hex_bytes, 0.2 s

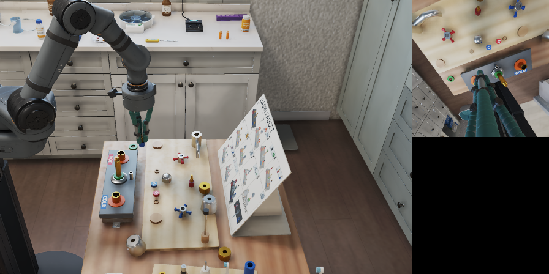R -182 917 1199, 1 100 0, 45 0 -90, 9. Base. Camera 1093, 2 60 80, 100 -4 0

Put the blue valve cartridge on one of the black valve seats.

6A794A748800800800F2C800800800
